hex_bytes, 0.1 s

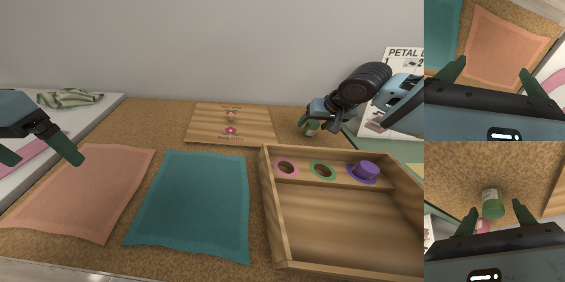R 370 326 409, 10 91 41, -98 1 22, 71. L -309 206 160, 0 100 0, -100 0 0, 110. Base. Head 0 45. Camera 374, 0 71 71, 100 0 0

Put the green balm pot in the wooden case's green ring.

8087FF80F7F48007E6AEE800800800800800800000800800800800800
